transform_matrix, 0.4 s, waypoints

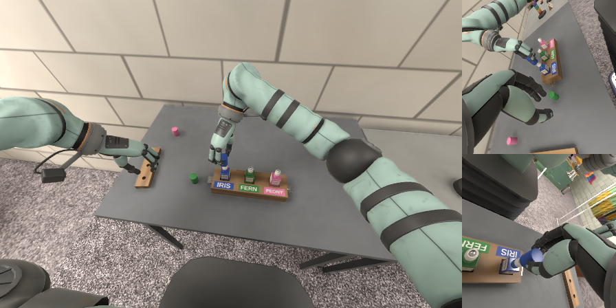R 418 82 140, 1 0 -100, -86 50 -1, 18, tips 13 24 104, 20 55 105, 5 55 104. L 333 268 172, 0 0 -100, -49 87 0, 23, tips 12 -22 104, 20 -57 105, 5 -57 105. Base. Head 8 45. Camera 130 15 526, 62 9 -78, 14 -99 -1
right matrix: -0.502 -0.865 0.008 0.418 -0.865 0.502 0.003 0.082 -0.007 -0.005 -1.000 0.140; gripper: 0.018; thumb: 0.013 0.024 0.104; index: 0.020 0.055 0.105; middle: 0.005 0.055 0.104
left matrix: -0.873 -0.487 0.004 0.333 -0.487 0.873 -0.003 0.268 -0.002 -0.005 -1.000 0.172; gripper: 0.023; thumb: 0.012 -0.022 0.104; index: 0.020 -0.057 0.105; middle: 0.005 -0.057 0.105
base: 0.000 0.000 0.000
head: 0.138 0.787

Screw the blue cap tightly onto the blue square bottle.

right matrix: -0.498 -0.867 0.005 0.416 -0.867 0.498 0.003 0.081 -0.005 -0.003 -1.000 0.138; gripper: 0.003; thumb: 0.015 0.039 0.099; index: 0.018 0.045 0.102; middle: 0.005 0.049 0.102
left matrix: -0.873 -0.488 0.000 0.328 -0.488 0.873 -0.001 0.291 0.000 -0.001 -1.000 0.176; gripper: 0.024; thumb: 0.013 -0.021 0.104; middle: 0.005 -0.058 0.105
base: 0.000 0.000 0.001
